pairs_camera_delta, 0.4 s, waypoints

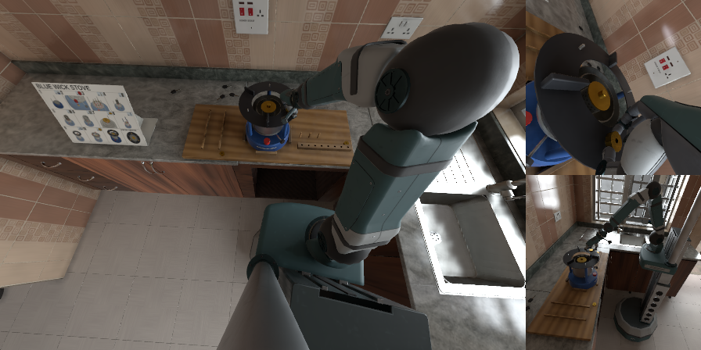R 111 -267 736, 21 24 95, -46 -83 31, 10, tips 17 29 107, 18 63 108, 7 44 67. Base. Head 12 67. Camera 831, 0 -39 -92

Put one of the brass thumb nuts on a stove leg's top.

position x=+0 y=+0 z=+1 rotation rx=+0.0 ry=-0.1 rz=+0.0 grip=+7 thumb thumb_x=+0 thumb_y=-5 thumb_z=+1 index index_x=+0 index_y=+5 index_z=+0 middle middle_x=+0 middle_y=+0 middle_z=+0 | base forward=+0 left=+0 turn_left=+0.0
